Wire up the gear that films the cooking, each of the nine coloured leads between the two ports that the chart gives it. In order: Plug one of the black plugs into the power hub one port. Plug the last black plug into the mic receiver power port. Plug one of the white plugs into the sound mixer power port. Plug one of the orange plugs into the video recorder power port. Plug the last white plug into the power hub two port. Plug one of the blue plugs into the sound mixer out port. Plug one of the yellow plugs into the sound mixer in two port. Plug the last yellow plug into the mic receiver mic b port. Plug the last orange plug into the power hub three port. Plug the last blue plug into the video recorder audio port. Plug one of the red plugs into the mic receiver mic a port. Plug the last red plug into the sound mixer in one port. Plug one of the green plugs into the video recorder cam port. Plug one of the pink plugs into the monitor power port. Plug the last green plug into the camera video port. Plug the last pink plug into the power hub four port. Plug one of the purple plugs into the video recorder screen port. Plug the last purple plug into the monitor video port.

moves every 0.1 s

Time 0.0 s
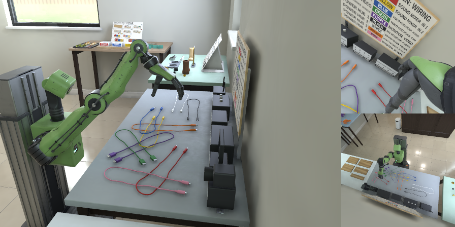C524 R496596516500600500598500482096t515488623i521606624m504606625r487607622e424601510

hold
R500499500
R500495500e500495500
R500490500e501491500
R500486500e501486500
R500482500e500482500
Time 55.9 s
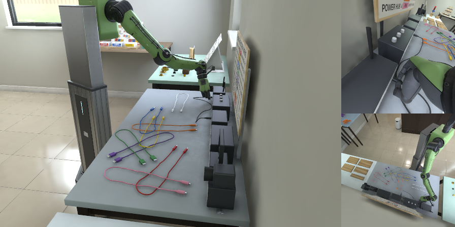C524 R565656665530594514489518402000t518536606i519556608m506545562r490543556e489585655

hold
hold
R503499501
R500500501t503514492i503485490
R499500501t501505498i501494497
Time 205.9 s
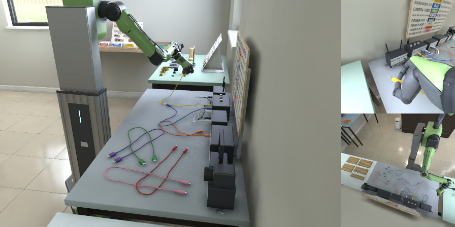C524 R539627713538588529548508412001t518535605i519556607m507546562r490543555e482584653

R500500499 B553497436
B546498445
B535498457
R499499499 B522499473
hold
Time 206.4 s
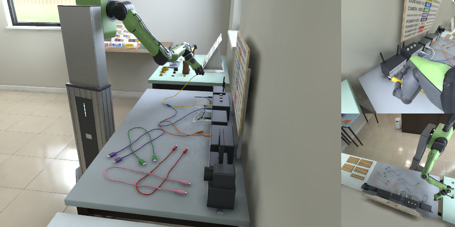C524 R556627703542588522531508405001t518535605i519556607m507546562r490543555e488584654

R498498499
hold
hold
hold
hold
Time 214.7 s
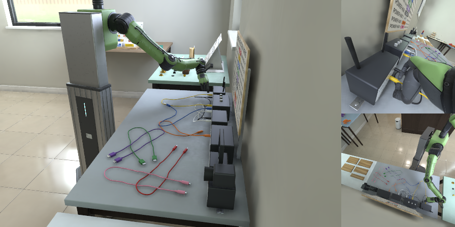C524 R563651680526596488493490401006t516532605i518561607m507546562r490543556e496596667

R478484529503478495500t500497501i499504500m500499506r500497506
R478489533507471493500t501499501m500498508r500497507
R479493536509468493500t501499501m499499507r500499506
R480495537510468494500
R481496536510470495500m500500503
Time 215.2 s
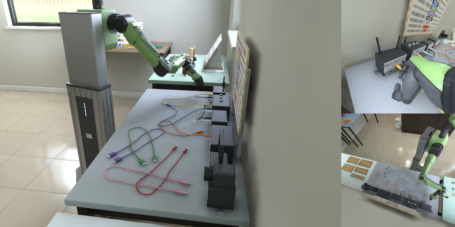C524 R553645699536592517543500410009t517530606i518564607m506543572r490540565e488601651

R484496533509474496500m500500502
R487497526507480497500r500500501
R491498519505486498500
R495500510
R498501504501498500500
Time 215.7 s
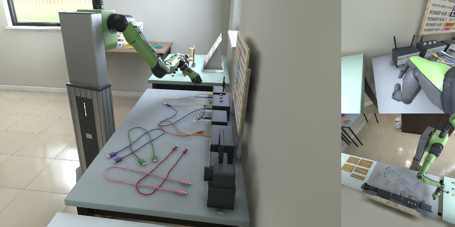C524 R548644709533588534565505424009t517530606i518565607m506543574r490540566e486601644

R499501501
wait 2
B499500495
B496500485
B494500472
B491500459
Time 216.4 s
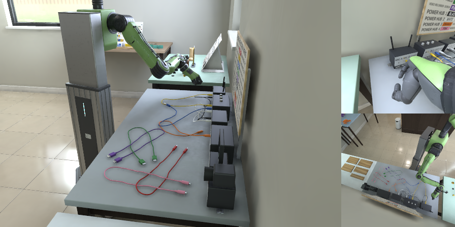C524 R548644703534588533562505422009t517530606i518565607m506543574r490540566e484601640

R499500498 B489501449
B486501440
B485501431
R500499499 B483501424
B482502417
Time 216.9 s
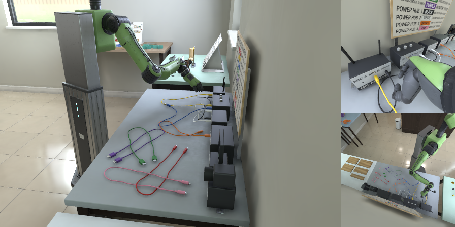C524 R548644663540588525545505411009t517530606i518565607m506543574r490540566e472601614

B481502413
B480502410
B480502411
B480502412
B481502415
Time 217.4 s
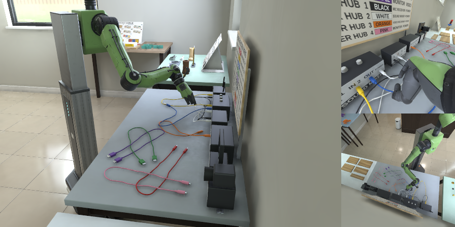C524 R533644607546588512517505402009t517530606i518565607m506543574r490540566e446601584

B481502420
B483502426
B485502434
B487501444
B489501455
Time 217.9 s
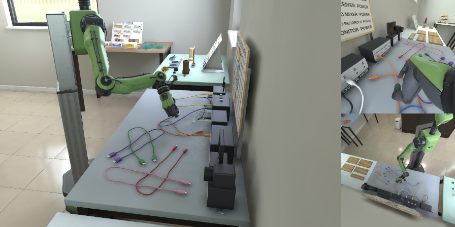C524 R508644567548588501492505400009t517530606i518565607m506543574r490540566e418601565

B492501465
R501500501 B494501476
R501500501 B497501489
R501499502 B505501495
R501499501 B520501492
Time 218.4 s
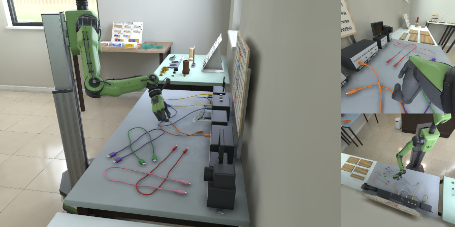C524 R499644555548588497484505401009t517530606i518565607m506543574r490540566e409601561

B533500484
B538500480
B531500484
B516501492
hold
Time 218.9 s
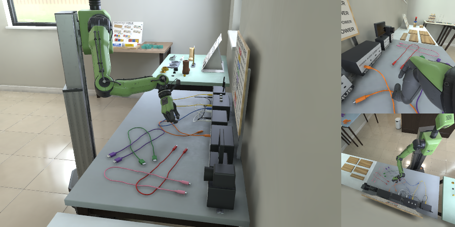C524 R510644552547588494479505402009t517530606i518565607m506543574r490540566e419601562

hold
hold
hold
hold
hold
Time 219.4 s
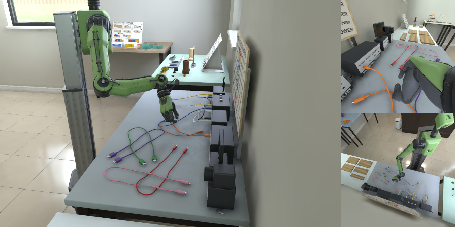C524 R509644552547588495479505402009t517530606i518565607m506543574r490540566e419601562

hold
hold
hold
hold
R506502501500495500500t500499500 B500500500
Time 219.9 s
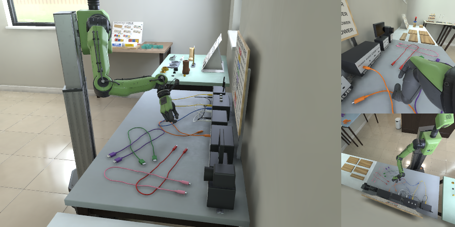C524 R508644552547588495479505402009t517530606i518565607m506543574r490540566e419601562

R512505502499489501500
R521509503498482502500
R529511505497476501500
R535513506495471500500
R537515506494469499500
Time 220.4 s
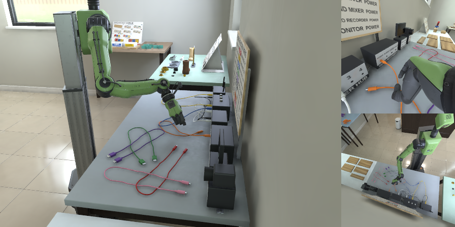C524 R520649554545589507514501401010t517529606i518565607m506543574r490540566e421602564

R535515506493471498500
R531515505493475497500
R522515504495483497500
R513515503497490498500
R506509501499495499500
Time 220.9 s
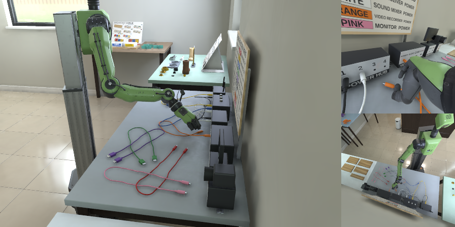C524 R534657557543589515549490413010t517529606i518565607m506543574r490540566e427605570

hold
hold
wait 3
R499500499
hold
hold
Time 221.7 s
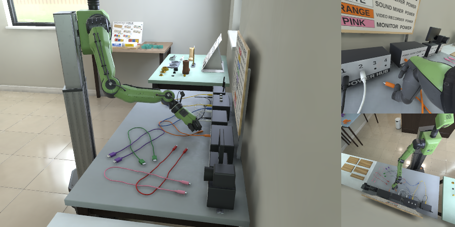C524 R534658557544589515550490414010t517529606i518565607m506543574r490540566e427605570

hold
R504502502
R507506504501500501500
R509510506
R509512506502499501500
R506513504
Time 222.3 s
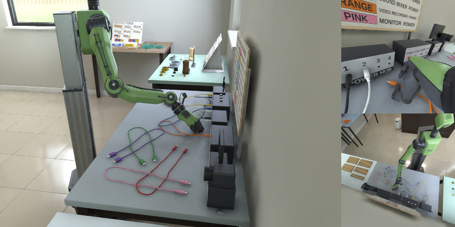C524 R537662559543589517551492414010t517529606i518565607m506543574r490540566e431607574

R504511502
R501508501
R501504500500500500500
R500502500500500500500
hold
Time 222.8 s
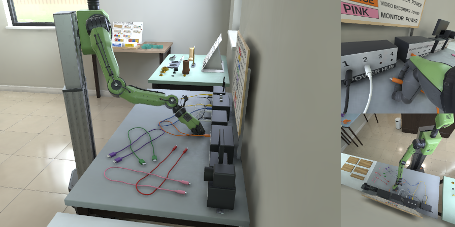C524 R538665560542589518552493415009t517530606i518565607m506543574r490540566e433607576

Rt500500501
Rt500504501i501495500
hold
hold
Rt499502500i500495500
Rt499502500i500495500
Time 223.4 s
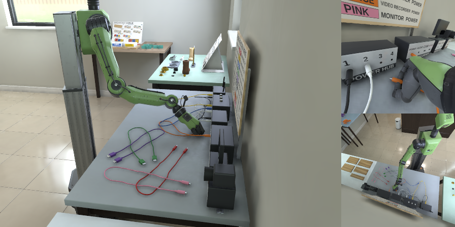C524 R538665560542589518552493415003t518534606i518559608m506543574r490540566e433608576

Ri500495500
Rt500498500i500499500
Rt501506497i502494496m500500499r500500498
Rt502513492i503487491m500500497r500500497
Rt502519489i504483488
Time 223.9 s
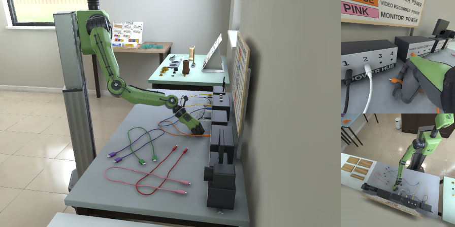C524 R538665560542589518552493415000t518535605i519556607m506543573r490540564e433608576

Rt502516491i503485490m500500497r500500497
Rt501512494i503488493m500500497r500500497
Rt500508497i501491496m500500497
Ri502491496m500500497r500500497
Rm500500497
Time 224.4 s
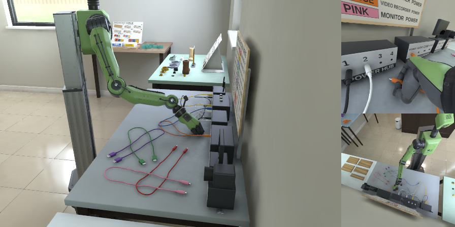C524 R538665560542589518552493415000t518535606i519556608m506543568r490540560e433607576

R500497500m500500497r500501497
R500491500499499499500
R500484501499500498500m500500497r500501498
R499478502500503499500
R497477505503508501500
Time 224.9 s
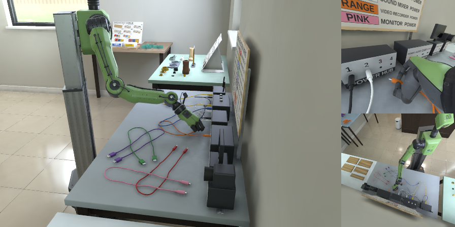C524 R538659560544588517550492414000t518535606i520556608m506543564r490541557e431607574

R496479507506514503500t501508495m500502499r500501499
R495484509508519506500
R494488510510523508500t501509495i501490494r500502499
R494492511511525510500t502511494i502489492
R495496512511526510500t502513493i502487491
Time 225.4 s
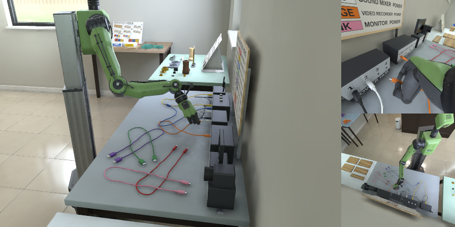C524 R535652564540590516518509402001t518535606i518556608m506545563r490543556e436606577

R498499511511525509500t502515491i503486490
R501503509510523508500t502514492i503486491
R505507505508517505500t502512493i503488492
R509511502505510501500t501508496i501492495m500500499
R509510500503504499500
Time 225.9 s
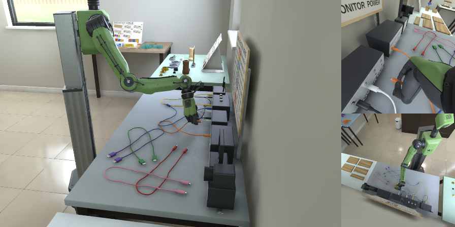C524 R536654568536592517482525405001t518535606i518556608m506545562r490543556e449604586

hold
Rm500500501
hold
hold
R506500498500499501500
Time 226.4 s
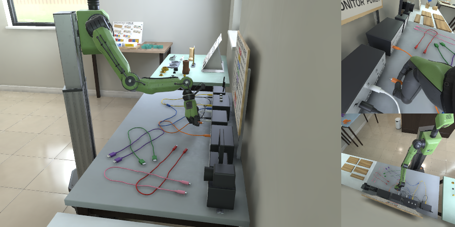C524 R537655568537591518481526405001t518535606i519556608m506545563r490543556e450604586

R512501497501498502500
R516501497501497502500
R514501497501497502500
R511500498501498501500
R507499499
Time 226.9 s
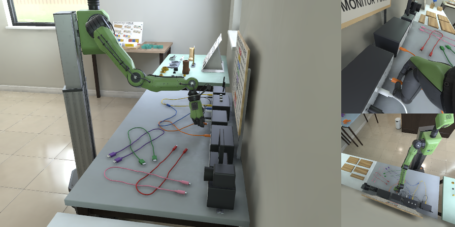C524 R544656566533592521484528405001t518535606i519556608m506545563r490543556e458599589

hold
hold
R500500500500501500500
hold
R500500500500500500500
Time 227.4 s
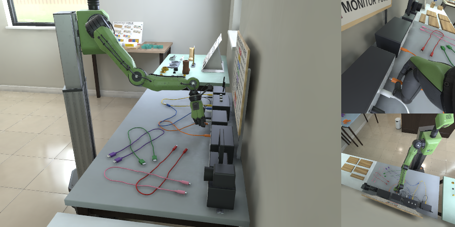C524 R545656566533592522484528405001t518535606i519556608m506545563r490543556e459598589

R500500500
R501500500
R503500500500500499500
R504500500
R504499500500500499500
R504499500500500499500
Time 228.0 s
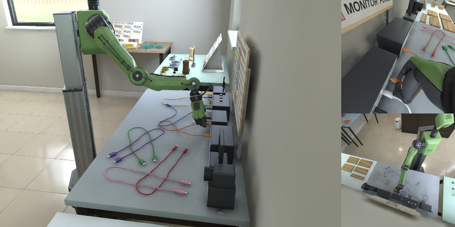C524 R546656566534591522485529405001t518535606i519556608m506545563r490543556e460598589

R503500500
R503499500
R504499500500500500500t501509496i502490494
Rt502511494i503489492
Rt502513493i503487491
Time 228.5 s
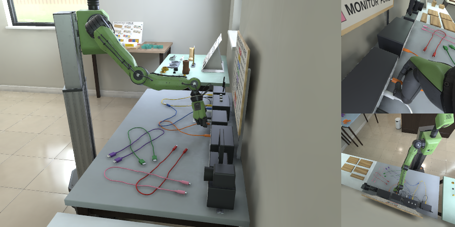C524 R547656566535591523485529406001t518535606i518556608m506545563r490543556e461597590

Rt503515492i504485490
Rt503517491i504484489
Rt503518489i504482487
R503499501500500500500
R505499501501500500500
R506499501501500501500
R507498501
R506498501
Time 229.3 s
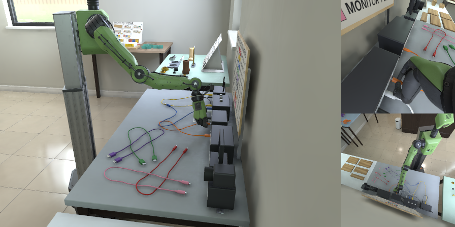C524 R548656566533591524484530406000t518535606i519556608m506545563r490543556e463595590

hold
hold
R506498501
R508497501501500500500
R509497501
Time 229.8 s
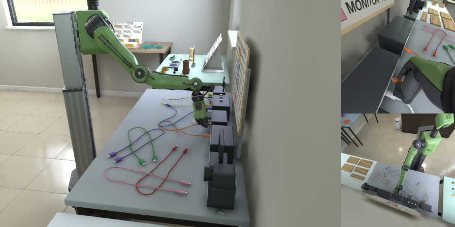C524 R548656566533591524483531406000t517536606i519556608m506545563r490543556e464594591

R509497500
R508497500500499499500
hold
hold
R502498501
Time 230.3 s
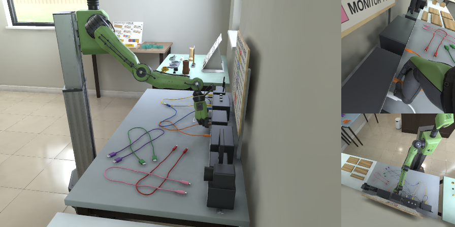C524 R549656565533591525484531406000t516536606i519556608m506545563r490543556e465593591

R500498500499499499500t503513493i503485490
R499498500499500500500t501505498i501495497
R499497499500501501500t500499500i500501500
R496491498500502503500t499498500i499502500
R492486498499501505500t500496500i500503500
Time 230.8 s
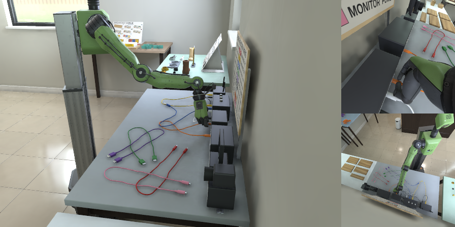C524 R548654565531592523482530406002t516534606i518558608m506545563r490543556e464593590

R484484500497498504500t500495501i500505499
R478485503495495502500t500496500i499506499m500499505r500498505
R472489508492491497500t501498500m500499506r500499505
R469494512491486492500t501499500m500500506r500499505
R464499517491480488500m500500506r500499505
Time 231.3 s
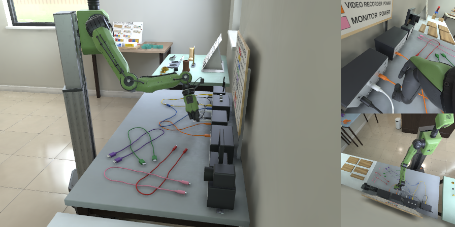C524 R535648568533593517498518402009t517530606i518564608m506545569r490542561e448604584

R461501520491476485500m500499505r500499505
R457502524492472486500m500500502r500499504
R455502526493470488500m500500502
R452502528494469491500
R451502528495469493500
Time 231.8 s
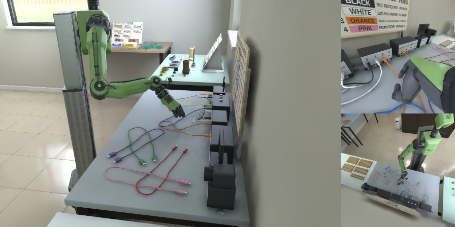C524 R512648580542588524549501413009t517530606i518564608m506544574r490541566e412607568

R455502527496472496500
R460502524498476498500
R469502518499482499500
R478502513499488500500
R488502507
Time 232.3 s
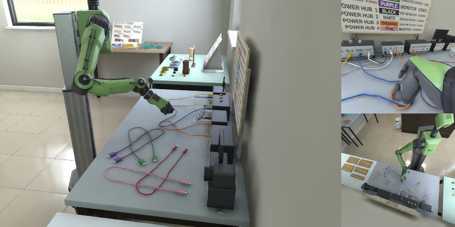C524 R496648590534588533575496434009t517530606i518564608m506544574r490541566e396596556

R495501503500498500500
hold
hold
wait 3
R500501500
hold
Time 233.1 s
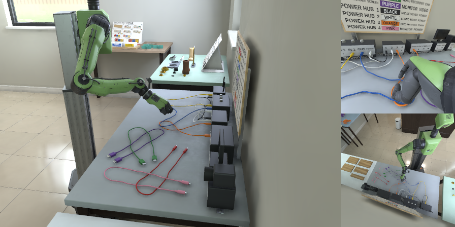C524 R495648590534588534575496434009t517530606i518564608m506544574r490541566e395595556

R500500500500500500500
hold
hold
B500500503
B500500512
B501500527
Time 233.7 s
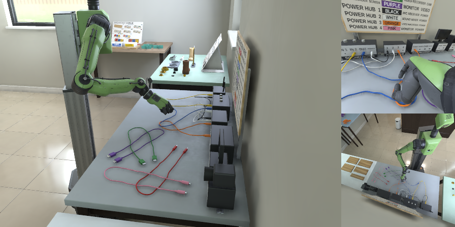C524 R497648592533588535577496436009t517530606i518564608m506544574r490541566e396595556

B501500541
B501500553
R501500502 B502500563
B502500571
B502500576
